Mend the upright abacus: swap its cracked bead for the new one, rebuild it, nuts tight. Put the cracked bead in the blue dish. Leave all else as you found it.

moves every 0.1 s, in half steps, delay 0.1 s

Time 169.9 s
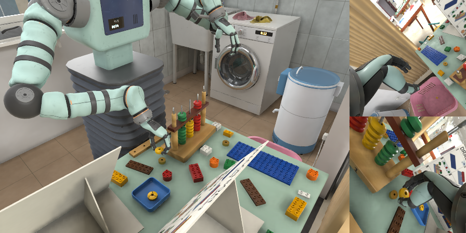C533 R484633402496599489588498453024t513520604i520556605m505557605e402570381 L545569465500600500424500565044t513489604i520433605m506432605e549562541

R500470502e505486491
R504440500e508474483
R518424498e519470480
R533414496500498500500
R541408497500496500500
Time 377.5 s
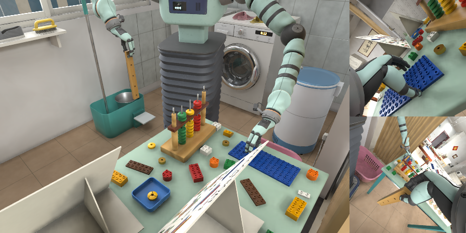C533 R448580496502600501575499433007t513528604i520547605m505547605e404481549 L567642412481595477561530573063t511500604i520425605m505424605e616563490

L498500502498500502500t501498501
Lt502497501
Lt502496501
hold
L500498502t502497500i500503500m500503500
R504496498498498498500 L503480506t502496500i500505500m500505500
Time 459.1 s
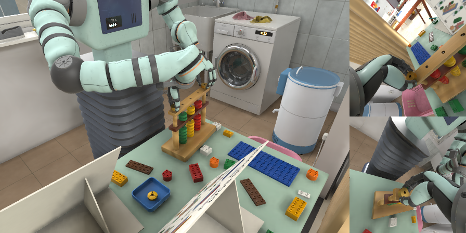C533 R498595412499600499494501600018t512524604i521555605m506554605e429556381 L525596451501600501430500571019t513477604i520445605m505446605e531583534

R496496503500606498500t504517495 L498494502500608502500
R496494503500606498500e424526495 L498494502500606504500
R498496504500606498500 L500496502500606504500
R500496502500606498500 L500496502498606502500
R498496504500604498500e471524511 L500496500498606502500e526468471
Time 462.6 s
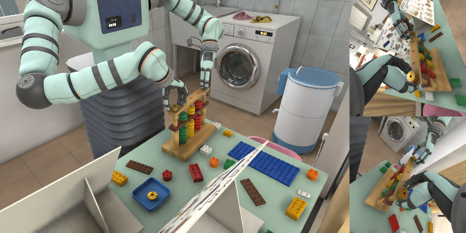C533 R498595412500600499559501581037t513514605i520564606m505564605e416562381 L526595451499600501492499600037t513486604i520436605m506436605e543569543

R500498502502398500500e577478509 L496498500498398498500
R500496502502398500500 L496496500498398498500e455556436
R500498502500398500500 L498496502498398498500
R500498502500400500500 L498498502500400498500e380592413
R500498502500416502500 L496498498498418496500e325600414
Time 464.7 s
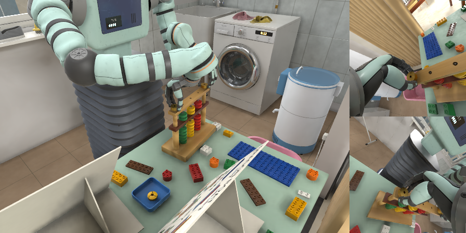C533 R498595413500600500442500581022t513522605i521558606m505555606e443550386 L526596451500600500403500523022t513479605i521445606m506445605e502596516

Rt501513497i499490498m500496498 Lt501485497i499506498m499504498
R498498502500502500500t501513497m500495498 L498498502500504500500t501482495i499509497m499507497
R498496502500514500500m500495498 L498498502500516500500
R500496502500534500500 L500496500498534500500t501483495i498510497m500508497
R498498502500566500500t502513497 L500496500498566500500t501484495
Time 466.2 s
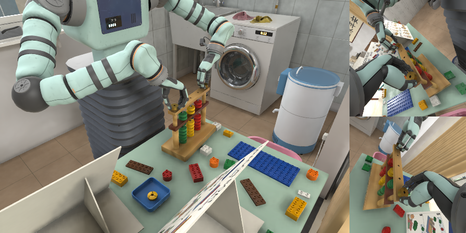C533 R498595412499600500600501508017t511524604i520556605m504552604e408568383 L526596451501600500570499572018t513477604i520446606m505446605e548563537

R499498506498606498500 L500496502500606502500
R499498506498608500500 L500496502500606500500t499484496
R502498504498606500500t506517494m501497499e567562577 L500496502500606500500
R502496504498600500500 L500496502500600500500
R503496506496592500500e567586659 L502496502500590498500
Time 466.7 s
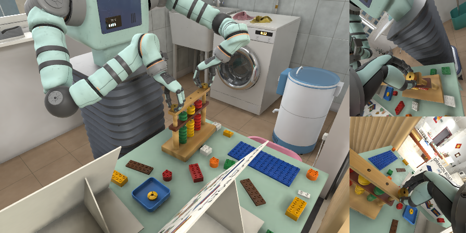C533 R497596412500600502567501426017t511525604i520556605m505553604e418579395 L526596451500600499599500488019t512477605i520446606m505445605e550557520

R501496506496560502500 L502496502500558498500
R499498508 L500496504502522498500t502485496i499508498
R501498506498504502500t506516495i498489497m499495499 Lt502489497i499506498m500506498
L498496500500500500500t502487496i499507498m500507498
Lt502485495
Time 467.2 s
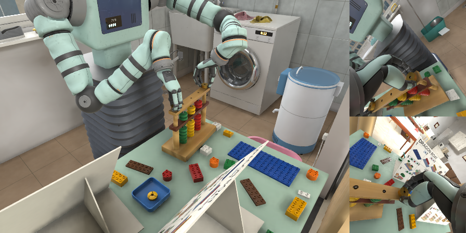C533 R497595412500600501536500407017t512525604i520556606m505554605e427592420 L526596451500600500589500454019t511478605i520447606m505445605e550552509

Lt502486496
Lt502488497i499506498m500506498
Rt503508498i499494499m500498499 L500496504t501494499i499503499m500503499
Rt500501500i501500500m501500500 L500496504500498500500t499500500i500501500m500501500
R502494504500488500500t500499500i500501500m500501500 L500494504500488500500t500501500i500499500m500499500
R502492504500474500500t500499500i500502500m500502500 L500492502500476500500t500501500i500498500m500498500
R502492504500452502500t501498500i499502500m500502500 L500494502500452500500t501502500i500498500m500498500e500520534
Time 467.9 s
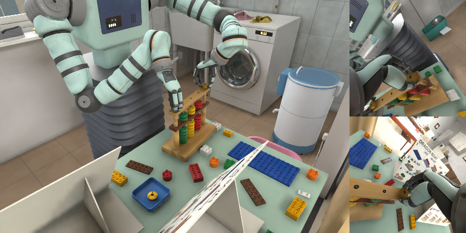C533 R497595412500600500540500408020t511524604i521558606m505554605e427591418 L526595451500600500590500457022t511479605i521446606m505444606e550552510

R500494502500422502500t501497500i500502500m500502500 L500496502500424500500t500503500i500497500m500498500
R498496502502404500500t501491500i500506500m500508500 L500496502500406500500t501507500i500490499m500493499
R498494502502398500500t501492500i500505499m501508499 L498496502498400500500t501505500i499490499m500492499
R500492500502398500500t501495500i500503499m501506500e444450445 L498496502498400500500i499494500m500495500e490534579
R500494500502398498500m501502500 L498498502498400500500m500499500
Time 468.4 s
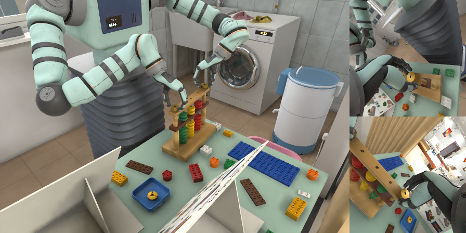C533 R498595413499600499594501467036t512516604i520564605m505564605e412570386 L526595451501600500593499537037t512485605i520435605m505435605e549560531

R498496500502398498500 L498498502498400500500i500501500
R498496498502400500500m500499500e495466475 L498498502498400500500e485520555
R500498498502400500500 L498500502498400502500
R502498498502398498500 L498498502498400500500e479528520
R502496500502398500500e552482500 L496498502500400500500
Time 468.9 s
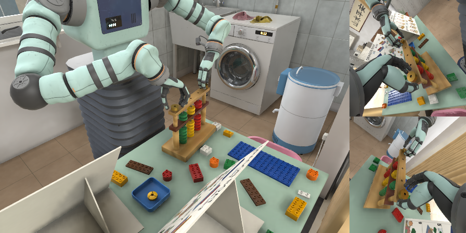C533 R498595412499600499581501559037t513515604i520564605m505564605e412561379 L526595451500600501522499598037t512486605i520436605m505435605e545566544

R500496502502398500500 L496498500498400500500
R500496502502398500500 L496498500498400498500e469548454
R500498502502398500500 L496498500500398498500
R500498502500398500500 L498498500500398498500e437566420
R500496502500398500500 L498496500500400496500
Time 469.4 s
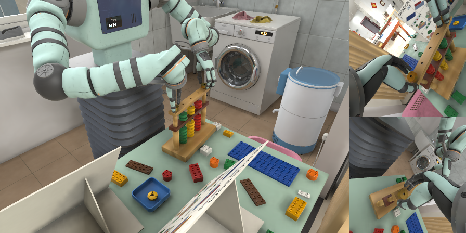C533 R498595413500600500507500600037t513515604i520564605m505564605e428557381 L526595451499600500439499579037t512486605i520436605m505435605e538576535

R500498502500414502500 L494496497500416496500e329602413
R500500502498440502500 L494500499500442496500e325580430
R498500502498464500500 L493504505502466496500
L496500503502486496500
hold
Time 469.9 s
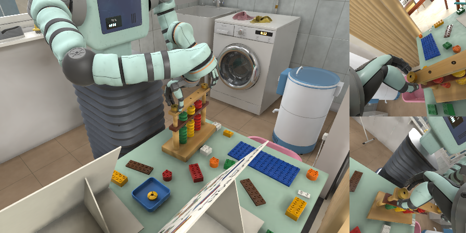C533 R498595412500600500442500581037t513515604i520564605m505564605e443550386 L525596451500600499403500523037t512486605i520436605m505436605e503596517

hold
hold
hold
Rt500503500i500498500m500498500 L498498500t500497500i500502500m500503500
R500496502t500505500i500496500m500495500 Lt500495500i500505500m500505500
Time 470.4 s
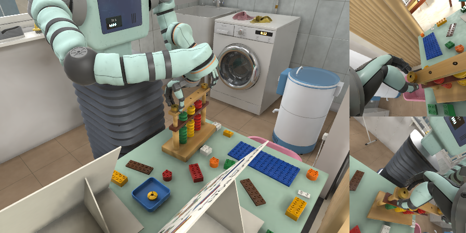C533 R498595412500600500442500581037t513515604i520564605m505564605e443550386 L526596451500600500403500523037t512486605i520436605m505436605e503596517

Ri500496500 Lt500495500m500505500
R500498502t500504500i500496500m500495500 Lt500495500i500504500m500505500
Rt500504500i500496500m500495500 Lt500495500i500504500m500505500
Ri500496500m500495500 Lt500495500i500504500m500505500
Rt500504500i500496500m500495500 Lt500495500i500504500m500505500
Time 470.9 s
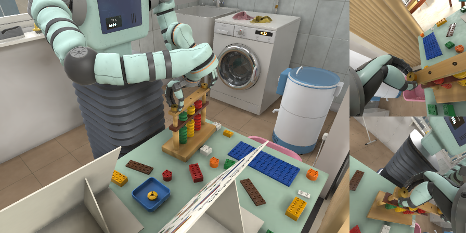C533 R499595412500600500442500581024t513521604i520558605m505557605e444549386 L526596451500600500403500523024t513479605i520442605m505443605e503596517

Rt500504500i499500500m500495500 Lt500500499i500504500m500506500
Rt499500500m500499500 Lt500497499i500501500m500502499
R500498500500502500500t500506498i499497499m500498498 L500498500500502500500t501490497i499503499m500504498
R500498502500512500500t501511497i500493499m500495498 L498498500500514500500t501483496i499506498m500506497
R498496502500530500500m500495498 L498496502500532500500t502481495i499507498m499507497
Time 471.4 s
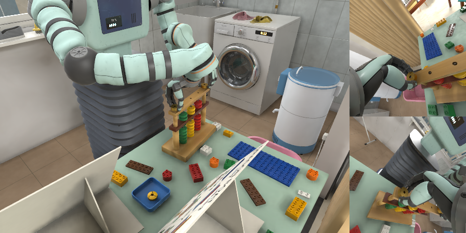C533 R499596413500600500445500584019t513524604i520557605m505554605e443550386 L526596451500600500404500527020t512478604i520445605m505446605e506595518

R498496502500562500500 L500496500500562500500m499508497
R498498502500592500500t502511497m500495498e430538479 L500496500502590500500t502483495e661414584
R496496502500604498500t502513496i499494498 L500496502502604502500
R496496502500606498500t503515496i498494498m499495498 L498494502500608504500
R496496502500606500500t503516495i498493498m499494498 L498494504500608502500
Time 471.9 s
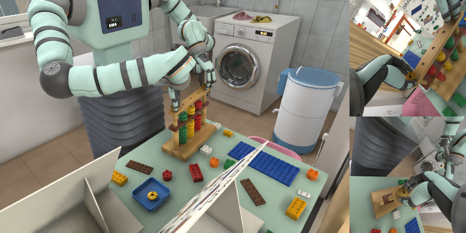C533 R498596412499600499525501597017t511523604i520555605m505552604e424558381 L526596451500600501455499589019t513477604i520445605m504446605e538576538

R496494503500606498500e424526495 L500494504498606502500e537448543
R498496504500604498500m500495498 L500494502498606502500
R498496504500606498500e451520504 L500494502500606502500e527462493
R497496506500606498500 L502496502500606502500
R497496506500606498500e490532519 L502496500500606502500
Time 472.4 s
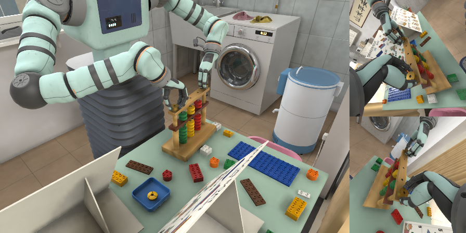C533 R498595412499600499592501539017t511523604i520555605m505552604e410562380 L526596451501600501543498590018t513476605i520444605m504446605e546566542

R497498506500606498500t505517495 L500494500500606502500e516480433
R499498506500606498500 L498494502500606502500t500484495i499508498
R499496506500606500500 L498494502500608502500
R501496506498604500500e566556567 L500494502500604502500
R501496506496586500500 L500494502500586500500
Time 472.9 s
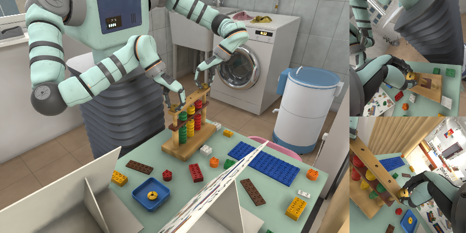C533 R497596412499600501582501443017t511523604i520555605m505552604e415572388 L526596451500600500599500510018t513476605i520444605m504446605e550559525

R501496506498566500500 L498496502500566498500
R503496506498558500500e543564608 L498496502500560498500
R503496506498548500500e535572645 L500494502502548500500t500488496i499506498m501506497
R499498506498526502500t506516495 L500496504502524500500t500486496i499507498
L500496504t500487496
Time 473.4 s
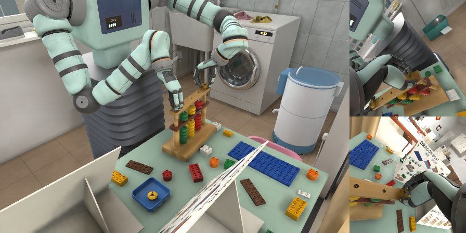C533 R498595412501600501538501408017t511524604i520555605m505553605e427590416 L526596451500600500589501455019t513477604i520445605m505446605e550552510

Li499506498
Lt501485496i499507498m500507497
Rt503509498i499495499m500496499 Lt501491498i499504499m500504499
Rt500502500i500499500m500499500 Lt500499500i500501500m500501500
R501496506500492500500t500499500i500501500m500501500 L500494504498494500500t500501500i500499500m500499500
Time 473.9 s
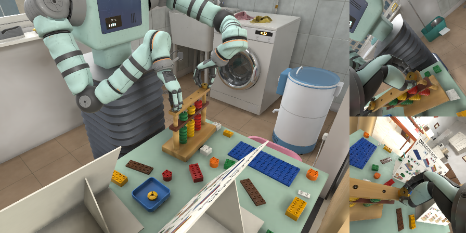C533 R497595412500600500537500407018t512524604i520556605m505553605e427592421 L526596451500600501589500454020t512477604i520445605m506445606e550552509

R501494506500478500500t500499500i500501500m500502500 L500492502498480500500t500501500i500498500m500499500
R502492504500456500500t501498500i500502500m500502500 L500492502500458500500t500502500i500498500m500498500
R502494502500428500500t501498500i500502500m500502500 L498494502500428500500t500502500i500497500m500498500e502528553
R500496502502408500500t501492500i500507500m500508499 L498496504500408500500t501507500i500493500m500492499
R498494502502400500500i500505500m501509499e439430406 L500498504500402500500i500494500m500493499
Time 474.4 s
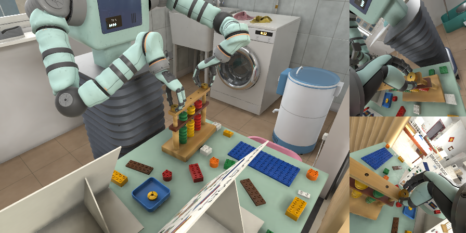C533 R498595413500600499572500431025t512521604i520559606m505557605e422583401 L526595451500600500600500496026t511480605i520441605m506442606e550555517

R498492502502398500500m501507500 L498498504498400500500
R498494502502398500500t500498500m501502500 L498496502498398500500t501502500e487528577
R498496500502398498500 L500496502498398500500
R498496498502398498500m500499500e491468477 L498498502498400500500
R500496498502400500500 L498500500498400502500e483522542
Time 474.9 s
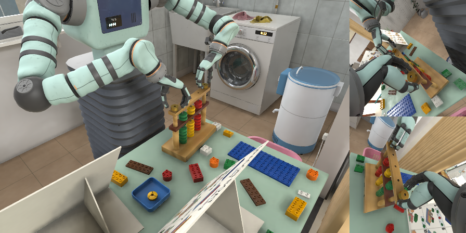C533 R498595413499600499595501530037t512514604i520564606m506564605e409565382 L526595451501600501552499585037t513486605i520436605m506436605e548562541

R500498498502400500500 L498500500498400500500
R500498500502400500500e549480496 L498498502498400500500e477534503
R500498502502400500500 L498498502498400500500
R500496502502398500500 L498498502498400498500
R500496502502398500500 L498498502500398498500e461554441
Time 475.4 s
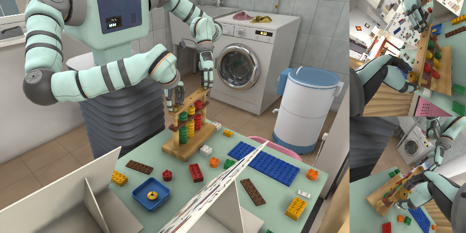C533 R498595413500600500530500596037t512514604i520564606m506564605e422559380 L526595451499600500460499592037t513486605i520436605m506436605e542571540

R500498502500398500500 L496498500500398498500
R500498502500398500500 L496496500500398498500e406582414
R500498502500408500500 L496496498498412496500e343604412
R500498502498434500500 L496498500501436494500e319590428
R498500502498460502500 L494502503502460496500
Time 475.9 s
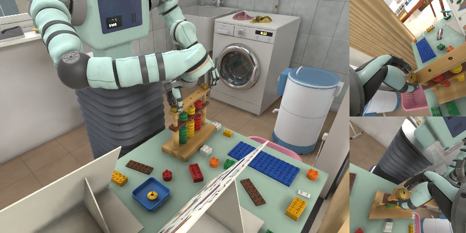C533 R498595413500600501448500586037t512514604i520564606m506564605e441551385 L526595451499600499405499531037t513486605i520436605m506436605e509594519

L494500503502482496500
R500498502500496500500
hold
hold
hold
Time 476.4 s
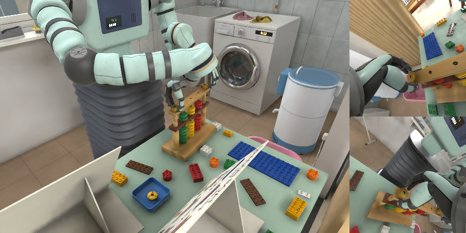C533 R498595413500600501442499581037t512514604i520564606m506564605e443550386 L526596451500600500403500523037t513486605i520436605m506436605e503596517

R498498502t500502500i500498500m500499500 L498498500t500497500i500502500m500501500
R500498500t500505500i500494500m500496500 Lt500494500i500505500m500505500
Rm500496500 L500498500t500494500i500505500
R500498502t500505500i500494500m500496500 Lt500495500i500505500m500505500
Rt500504500i500494500m500496500 Lt500495500i500505500m500505500
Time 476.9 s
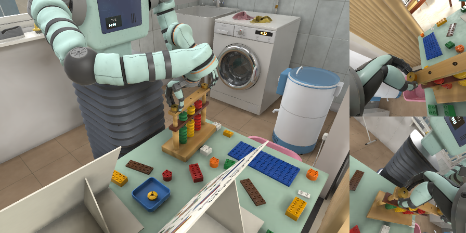C533 R498596413500600501442500581027t512519604i520558606m506560605e443550386 L526596451500600500403500523027t513481605i520441605m506440605e504595517

Rt500504500i500498500m500496500 Lt500500499i500505500m500504500
Rt500504500m500496500 Li500505500m500505500
Rt500504500i500500499m500496500 Lt500501500i500505500m500505500
Rt500499500m500496500 Li500501500m500505500
R498498502498502500500m500495501 L498496502500502500500t500499500i500501500m499500500
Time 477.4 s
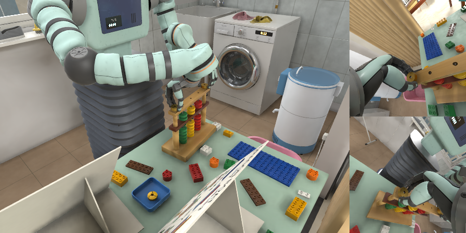C533 R499596413500600501442499581021t513523605i520558605m506555605e444550386 L526596451500600500403500523022t513482605i520446606m506447605e504595517

R498496502498512500500t500504499i500496499m500499499 L496496502500514500500t500492499i499504499m500501499
R498496500500530500500t501511497i499494499m500497498 L498498500500532500500t501487497i499507498m500505498
R498498500500562500500t502517495i499491498m499494496e455530487 L500496500500562502500t501486496i499509497m500507497e629450562
R498498502500592500500t502514496i499493498 L500496502500590502500
R498496502500604498500t503515496i499492498 L498496502500604502500t502485496
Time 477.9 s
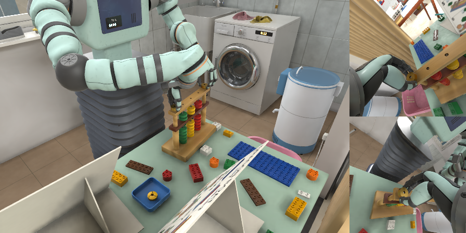C533 R499596413499600499474501597018t511524604i520555605m505553604e438553384 L526596451500600500417500556019t513479604i520447605m505448605e520590524

R496496502500606498500t503516495 L498494504500608502500e581422578
R496496503500606498500m500496499 L498494504500608502500
R496496503500606498500e424526497 L500494504500606502500i498509497
R498496504502606498500 L500494504498606502500e530454518
R499496506502606498500 L502496502498606502500
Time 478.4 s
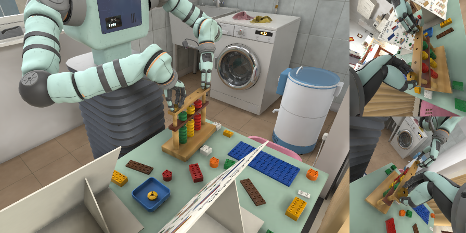C533 R498595412499600499576501565017t511524604i521555605m505552604e412562380 L525596451501600501514499599019t514478604i520446605m505447605e544567543

R499498506500606498500e470526513 L502496502500606502500e524472471
R499498506500604498500t505516496 L502494502500606502500
R499498506500606498500e514540530 L502494502500606502500t500487496
R499498508498606500500 L500496504500606502500
R499498508498606500500 L500494504500606502500
